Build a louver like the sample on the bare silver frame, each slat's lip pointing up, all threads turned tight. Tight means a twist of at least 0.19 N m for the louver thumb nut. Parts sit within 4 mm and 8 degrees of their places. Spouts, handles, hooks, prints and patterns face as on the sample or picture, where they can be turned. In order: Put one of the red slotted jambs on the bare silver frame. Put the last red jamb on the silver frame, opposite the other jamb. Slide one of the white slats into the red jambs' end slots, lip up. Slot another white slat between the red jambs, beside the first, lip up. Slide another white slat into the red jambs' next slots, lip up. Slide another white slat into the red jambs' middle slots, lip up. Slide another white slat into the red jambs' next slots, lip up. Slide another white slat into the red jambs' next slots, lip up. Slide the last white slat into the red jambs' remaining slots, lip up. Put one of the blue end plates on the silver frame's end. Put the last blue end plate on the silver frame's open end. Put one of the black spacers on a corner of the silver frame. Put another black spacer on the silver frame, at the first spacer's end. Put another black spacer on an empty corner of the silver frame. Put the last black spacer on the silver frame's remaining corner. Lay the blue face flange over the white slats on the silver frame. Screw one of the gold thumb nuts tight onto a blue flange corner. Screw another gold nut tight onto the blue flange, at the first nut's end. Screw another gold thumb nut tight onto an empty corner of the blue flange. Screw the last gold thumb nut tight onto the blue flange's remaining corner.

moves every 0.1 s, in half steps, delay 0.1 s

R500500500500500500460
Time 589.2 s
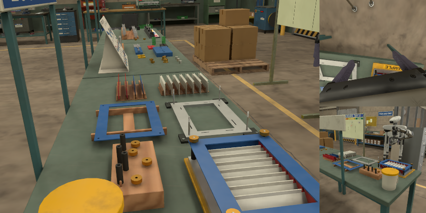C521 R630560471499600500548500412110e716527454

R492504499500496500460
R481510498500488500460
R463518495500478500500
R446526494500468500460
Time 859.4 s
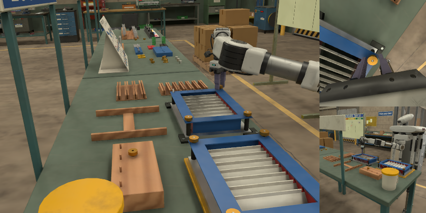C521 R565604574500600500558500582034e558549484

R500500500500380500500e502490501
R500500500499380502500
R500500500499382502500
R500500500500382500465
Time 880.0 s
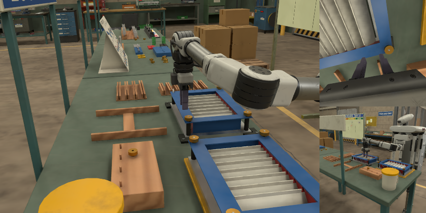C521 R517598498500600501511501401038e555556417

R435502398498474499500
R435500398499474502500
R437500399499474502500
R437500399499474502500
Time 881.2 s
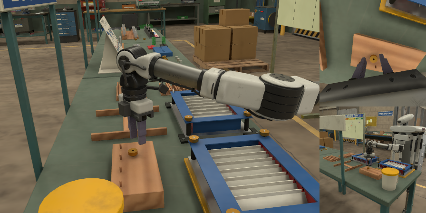C521 R480600440500600501558501419038e562557403

R495506496
R500502500497500501500
hold
hold
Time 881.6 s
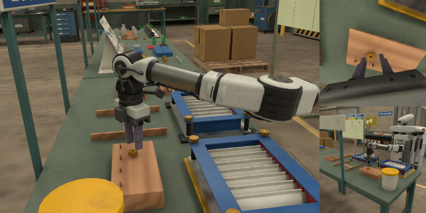C521 R478602438500600501560500420038e561557404

hold
R494514504500502500500
R488528508
R489538506500502500500
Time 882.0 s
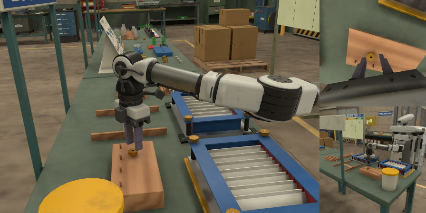C521 R478603438500600500559500419038e561558404

R495536502
R500522500
R500508500
hold
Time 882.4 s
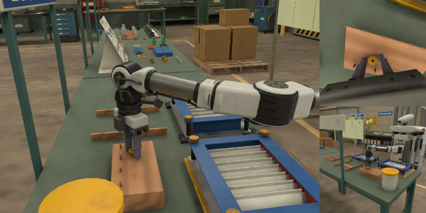C521 R477609439500600500559500419038e560561405

R500500500500500500462
hold
hold
hold
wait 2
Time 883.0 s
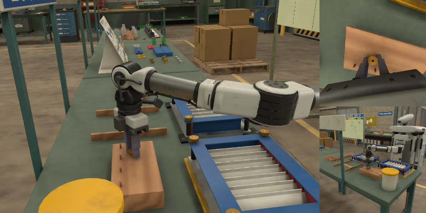C521 R477609439500600500559500419026e560561405

R500496500
R500480500
R501460503
R504438515500492500500
R508432532500482500500
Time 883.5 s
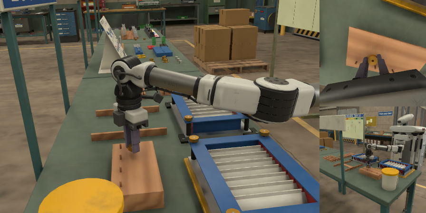C521 R477604439500600500559500419026e560559405

R513450551500470500500e491480520
R518480564500464500500e494500515
R519498572500460500500e490502518
R519502572500460500500
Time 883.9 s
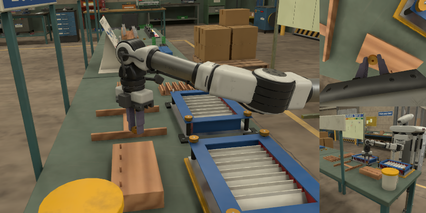C521 R480596450499600500575500434026e559555408

R519502572500460500500
R520502570500460500500
R519502572500460500500
R519500572502460501500
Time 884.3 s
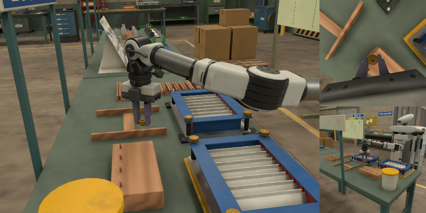C521 R484596464500600500590500457026e557555413

R519500572502460501500
R518500569500460500500
R519502572500460500500
R519502572500458500500
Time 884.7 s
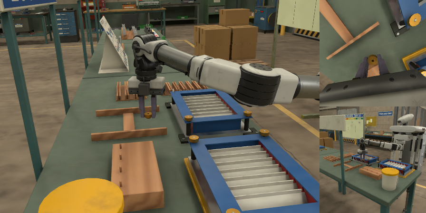C521 R488596478500600499599500484026e555554419

R519500572502458501500
R518500569500460500500
R518502569500460500500
R517502571500460500500
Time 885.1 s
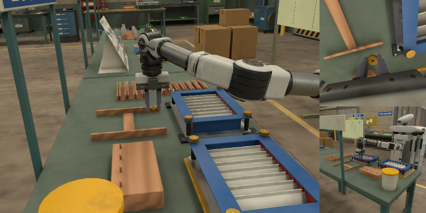C521 R492597493500600500599500513026e553553426

R519500572502460501500
R520500570500460500500
R520502570500460500500
R519502572500460500500
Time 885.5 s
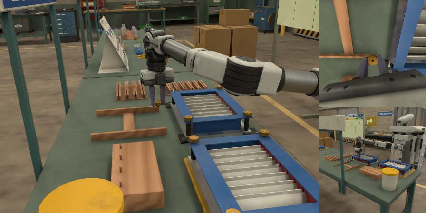C521 R495597507500600500592500540026e551553436

R519500572502460501500
R518500569502460501500
R518500569500460500500
R517502571500460500500
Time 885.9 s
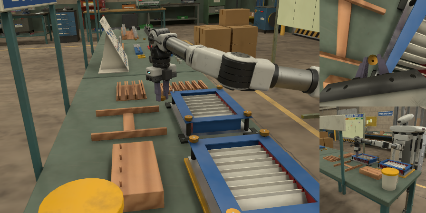C521 R499597522500600500577500564026e550552446

R519502572500460500500
R519500572500460500500
R519500572500460500500
R517500571501460503500
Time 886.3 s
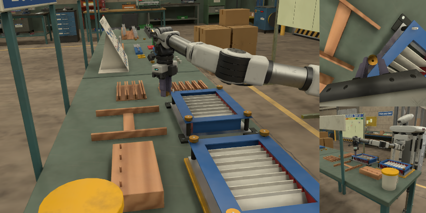C521 R503597536501600500556500583026e551552459

R517502571501460503500
R517500571502460501500
R519500572500460500500
R520500570500460500500
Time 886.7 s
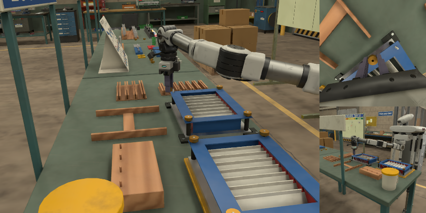C521 R507598550500600501530499595026e553552472

R518500569500460500500
R516500564502464501500
R513502551501472503500
R509500534499480502500
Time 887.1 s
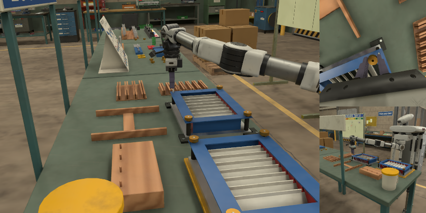C521 R511598564500600501504499600026e559552487

R505500518500488500500
R502500510
hold
R500500500500500500500
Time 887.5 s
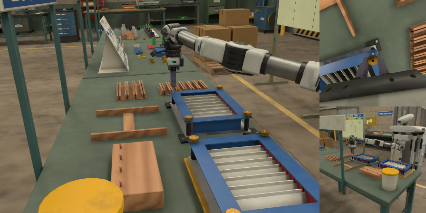C521 R512598568500600501496499600026e562552493

hold
hold
hold
R500508500
R499518502
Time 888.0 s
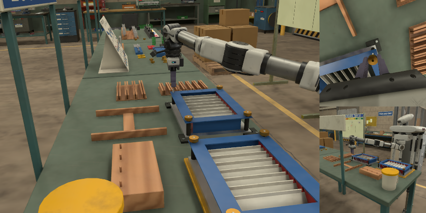C521 R512598567500600501496499600026e562552493

R500524500
R500524500
R500522500
R500520500
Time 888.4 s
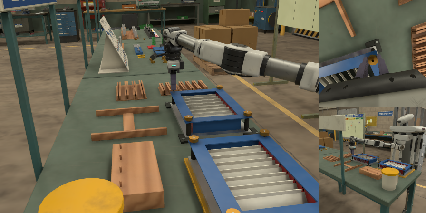C521 R512602568500600500496500600026e561554492

hold
R500504500
hold
hold
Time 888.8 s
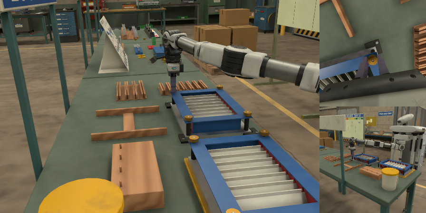C521 R512604568500600501496499600026e561556492

hold
hold
R500502500500544500500
R500502500498588499500
R500502500498614499500
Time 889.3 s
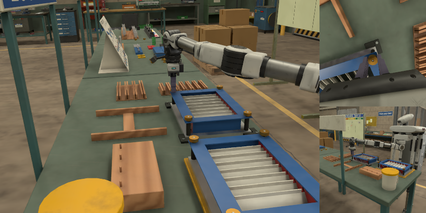C521 R512604568500600501506499600026e561556492

R500502500500616500500
R500502500500616500500
R500502500498614499500
R500502500498614499500
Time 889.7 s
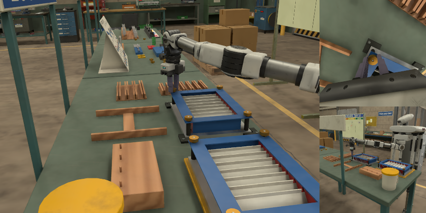C521 R512604568500600500575500566026e561556492

R500502500498614499500
R500502500500614500500
R500502500500616500500
R500502500498616499500
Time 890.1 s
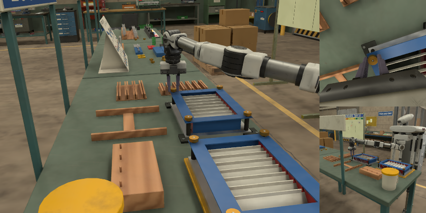C521 R512604568500600500600500492026e561556493

R500502500498614499500
R500502500498614499500
R498500499498614499500
R498500499498616499500
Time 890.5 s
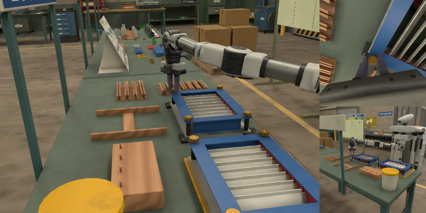C521 R512604568500600500564500423025e561556492

R498500499498616499500
R500500500498614499500
R500500500498614499500
R500500500498614499500
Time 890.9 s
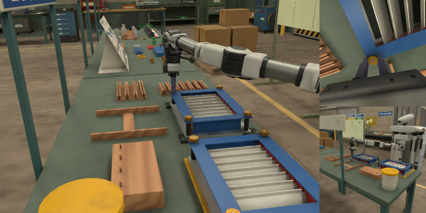C521 R512605568500600500489500401025e561556492

R498500499497608501510
R500500500499576502509
R500500500499538502500
hold
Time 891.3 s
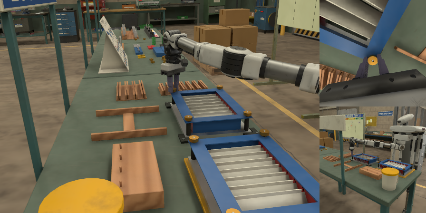C521 R512605568500600500427500432025e561556492

hold
R498500499500500500500
hold
hold
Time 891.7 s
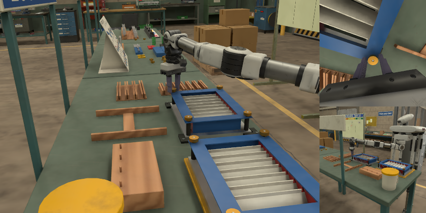C521 R512605568499600500424499435034e561556492

hold
hold
R500500500500454500500
R500500500500408500500
R500500500500382500500
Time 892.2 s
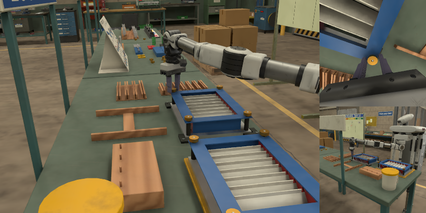C521 R512605567500600500430500428034e561556492

R500500500500380500500
R500500500500380500500
R502500501500380500500
R502500501500380500500
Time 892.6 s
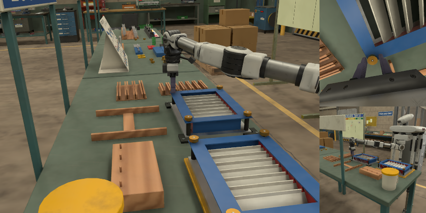C521 R512605567500600500506500400034e561556493

R502500501499382502500
R500500500499382502500
R500500500502380501500
R500500500502380501500
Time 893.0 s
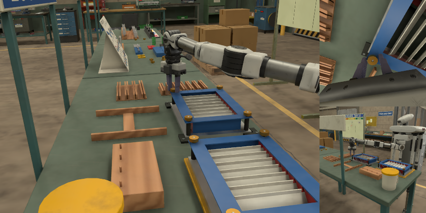C521 R512605568500600499578499437034e561556493

R500500500502380501500
R500500500500380500500
R498500499500380500500e500506500
R500500500500382500500
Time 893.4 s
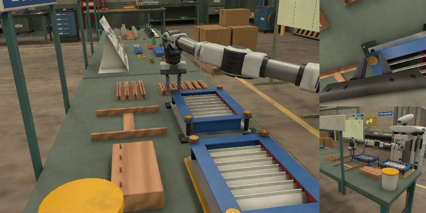C521 R512605568500600500599500516034e561556492

R500500500500382500500
R500500500500380500500
R500500500499380502500
R500500500499380502500
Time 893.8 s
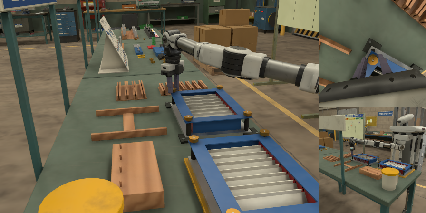C521 R512605567501600500555499584034e561556492

R500500500502380501500
R500500500502380501500
R500500500500380500500
R500500500500382500500
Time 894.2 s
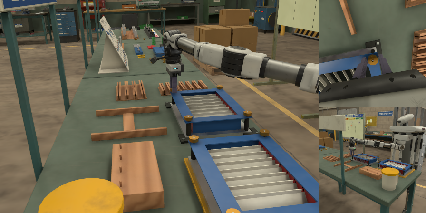C521 R512605567500600501475499597034e560556491

R500500500500382500500
R498500499500380500500
R500500500500380500465
R500500500500380500500
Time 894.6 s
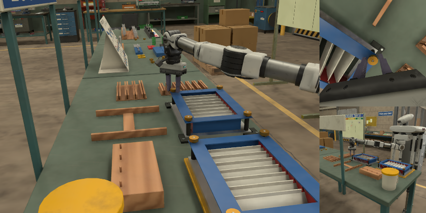C521 R512605568500600501412500547034e561556492

R500500500500388500500
R500500500500426500500
R500500500500478500500
R500500500500540500500
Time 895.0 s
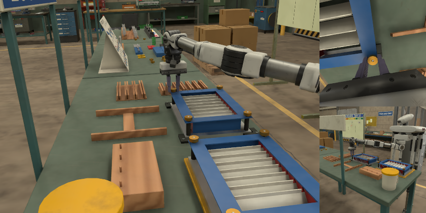C521 R512605568500600500403500477026e561555492

R500500500500588500500
R500500500500614500500
R500500500500620500500
R500500500500618500500
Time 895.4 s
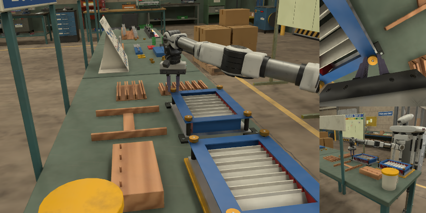C521 R512605568500600500403500524025e561555492

R500500500500618500500
R500500500500618500500
R500500500500620500500
R500500500498620499500
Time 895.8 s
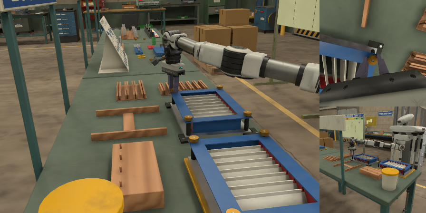C521 R512605568500600501452499588025e561556491

R500500500498618499500
R500500500498618499500
R500500500498618499500
R500500500498620499500
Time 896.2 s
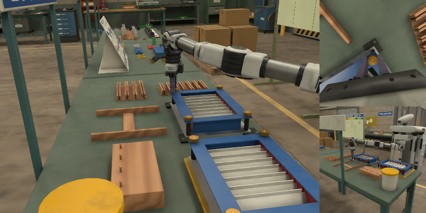C521 R512605568500600501532499595025e561556492

R500500500500620500500
R500500500500618500500
R500500500500618500500
R500500500500618500500
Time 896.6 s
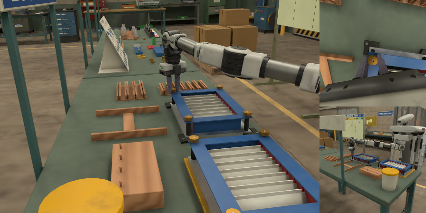C521 R512605568501600500592499540025e561556492

R500500500500620500500
R500500500500620500500
R500500500500618500500
R500500500500618500500
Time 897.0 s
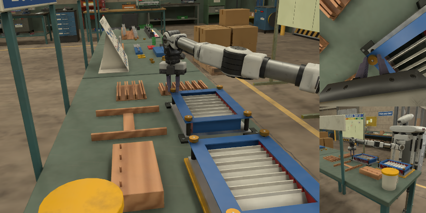C521 R512605568500600500591500459025e561556492

R500500500500618500500
R500500500498620499500
R500500500498620499500
R500500500500618500500
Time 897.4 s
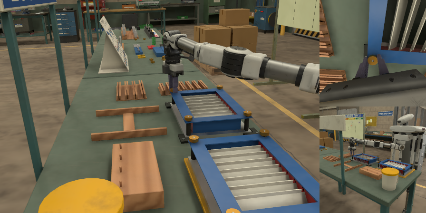C521 R512605568500600500532500405025e561557492

R500500500500618500500
R500500500498618499500
R500500500498612499510
R500500500500578500509
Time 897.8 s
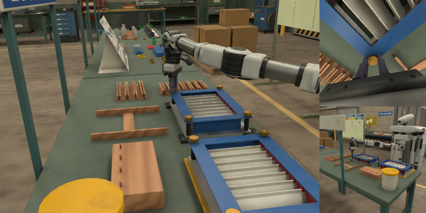C521 R512605568500600500452500412025e561557492

R500500500499538502500
R500500500499512502500
hold
hold
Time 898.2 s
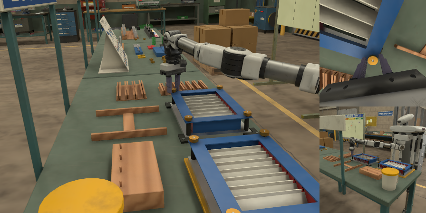C521 R512605568499600500424499435034e561557492

hold
hold
R500500500500454500500
R500500500500408500500
R500500500500382500500
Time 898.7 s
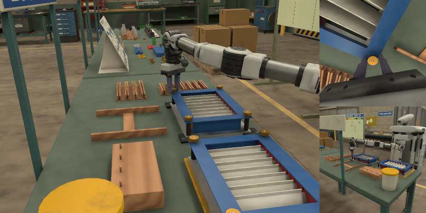C521 R512605568499600500438499422034e561557492

R500500500500380500500
R500498500502380501500
R500498500502380501500
R501500498500380500500
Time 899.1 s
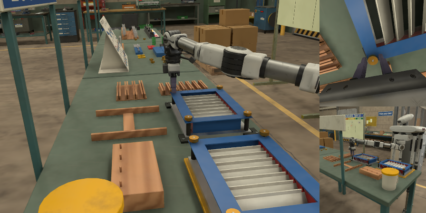C521 R512605568499600500516500401034e561556492

R500500500500380500500
R500500500500382500500
R500500500502382501500
R500500500502382501500
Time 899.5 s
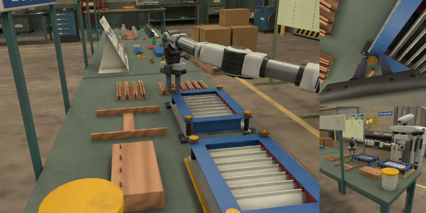C521 R512605567500600499584499445034e561556493

R500500500500380500500
R500500500500380500500
R500500500500380500500
R500500500499380502500
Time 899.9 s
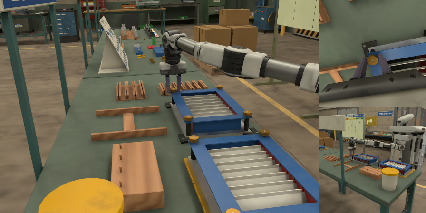C521 R512605568501600500597500525034e561556493

R500500500500380500500
R502500501502382501500e494506498
R500500500502382501500
R500500500500380500500
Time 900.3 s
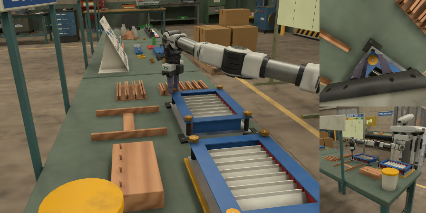C521 R512605568501600501547499589034e561556492

R498500499500380500500
R500500500499380502500
R500500500499380502500
R500500500500380500500
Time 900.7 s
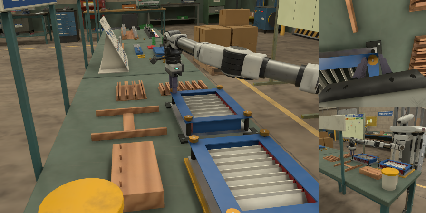C521 R512605568500600500465500594034e561556492

R500500500500382500500
R500500500500382500500
R500500500500380500465
R500500500502380501500
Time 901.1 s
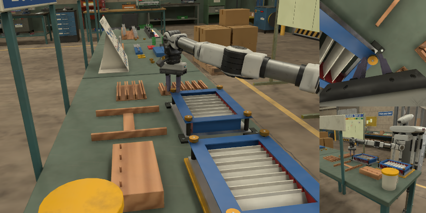C521 R512605568500600500407500538034e561556492

R500500500500388500500
R501500498500428500500
R501500498500478500500
R501500498500540500500
